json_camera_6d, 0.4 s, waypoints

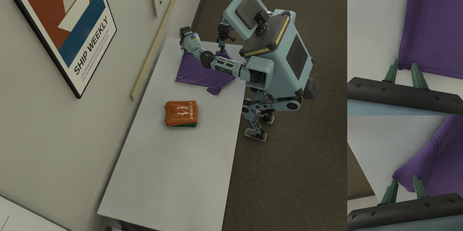R 381 -515 2234, 10 55 83, -25 82 -51, 37. L 97 -503 2257, 5 53 85, -26 82 -50, 32. Base. Camera 1638, -10 -55 -83
{"right": {"position": [0.381, -0.515, 2.234], "rotation": [0.962, 0.159, -0.222, -0.254, 0.819, -0.514], "gripper": 0.037}, "left": {"position": [0.097, -0.503, 2.257], "rotation": [0.965, 0.198, -0.175, -0.260, 0.825, -0.502], "gripper": 0.032}, "base": [0.000, 0.000, 0.000]}

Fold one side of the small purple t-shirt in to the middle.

{"right": {"position": [0.382, -0.513, 2.237], "rotation": [0.962, 0.160, -0.221, -0.254, 0.819, -0.515], "gripper": 0.037}, "left": {"position": [0.097, -0.500, 2.261], "rotation": [0.965, 0.198, -0.174, -0.260, 0.825, -0.502], "gripper": 0.032}, "base": [0.000, 0.000, 0.000]}
